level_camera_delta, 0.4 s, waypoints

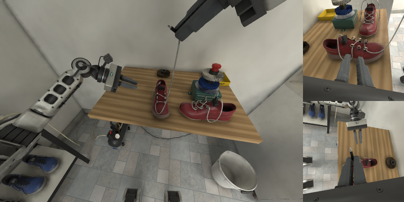R 59 40 229, -56 72 40, 3 -47 88, 4. L -80 282 388, 87 47 13, -5 35 -93, 15. Base. Camera 431, 0 71 71, 100 0 0

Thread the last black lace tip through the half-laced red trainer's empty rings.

R500500500500500500496 L500500500 B500500500
